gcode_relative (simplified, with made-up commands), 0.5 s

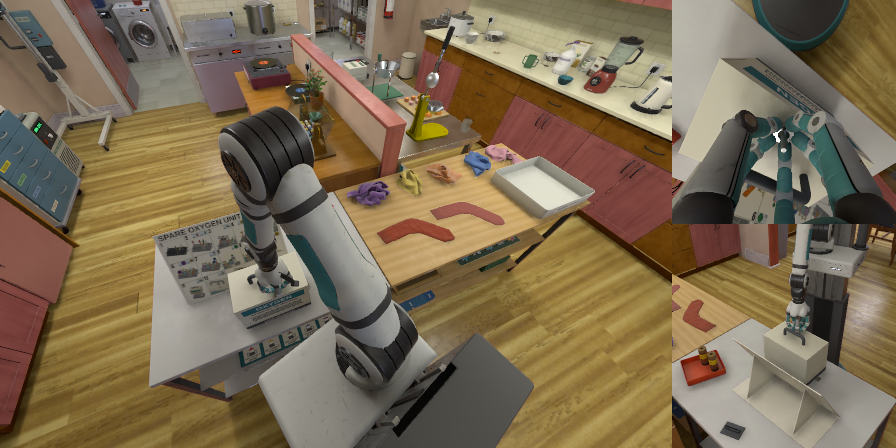R 442 58 195, 0 0 -100, 54 84 0, 19, tips 0 -17 146, 16 -6 146, 10 14 147, -10 15 146, -18 -5 145. Base. Camera 2 141 1018, 50 -40 -77, -62 -79 0

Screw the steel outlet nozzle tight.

G91 G1 X0.0 Y-0.4 Z-0.1 A-0.1 B-0.4 C-57.1 S3.8
M100 (index) 0.1 2.2 -0.1
M100 (ring) -0.6 -1.2 0.0
